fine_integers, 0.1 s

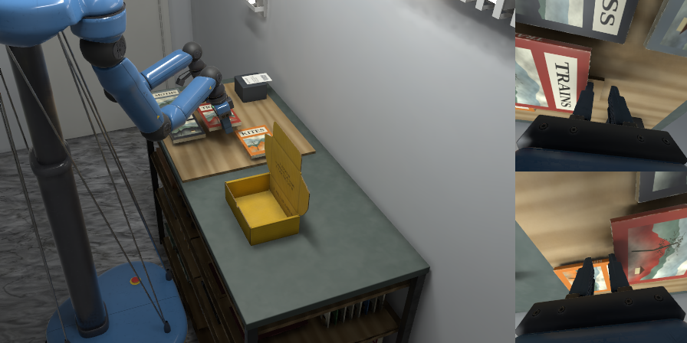R 503 88 96, 24 -1 -97, 0 100 -1, 27. L 501 318 96, 24 2 -97, -1 100 1, 27. Base. Camera -40 -1600 1189, 30 75 -59, 93 -36 1
50314,8764,9571,26,28999,-180,2665,50139,31840,9627,-135,28968,225,2704,0,0,0

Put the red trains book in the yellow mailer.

48081,4303,10392,25,28997,-53,2900,48012,26679,10347,-96,29000,-4,2940,13,22,1
